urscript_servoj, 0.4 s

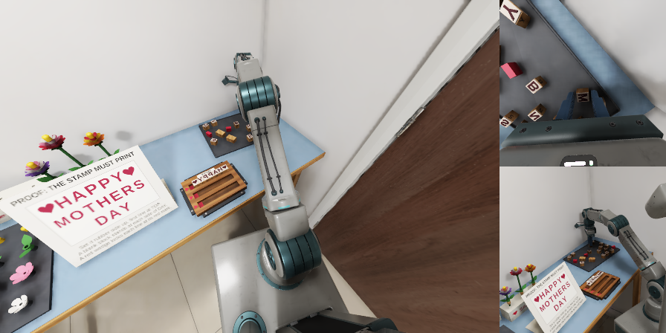R joints -1 49 -14 55 11 77 -77, 714 -58 35, 0 1 -100, 92 -40 0, 32. Torso joints 325. Camera -4 129 530, 59 -18 -79, -28 -96 0
servoj([-0.0224, 0.8485, -0.2467, 0.9641, 0.1958, 1.3500, -1.3419])
rq_move(181)
set_torso([0.325])

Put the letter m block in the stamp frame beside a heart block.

servoj([-0.0229, 0.8505, -0.2449, 0.9779, 0.1958, 1.3327, -1.3436])
